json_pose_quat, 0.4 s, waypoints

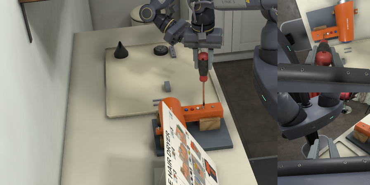R 370 -149 939, -72 54 -44, 60 80 0, 22. L 396 102 1019, 0 1 -100, 95 -30 0, 31. Base. Camera 617 1322 1810, -1 -81 -58, -99 7 -9
{"right": {"position": [0.370, -0.149, 0.939], "rotation": [0.503, -0.268, -0.804, -0.167], "gripper": 0.022}, "left": {"position": [0.396, 0.102, 1.019], "rotation": [0.005, -0.806, -0.592, -0.003], "gripper": 0.031}, "base": [0.000, 0.000, 0.000]}

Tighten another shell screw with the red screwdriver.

{"right": {"position": [0.370, -0.148, 0.938], "rotation": [0.503, -0.268, -0.805, -0.166]}, "left": {"position": [0.397, 0.101, 1.020], "rotation": [0.003, -0.468, -0.884, -0.002], "gripper": 0.000}, "base": [0.000, 0.001, 0.001]}
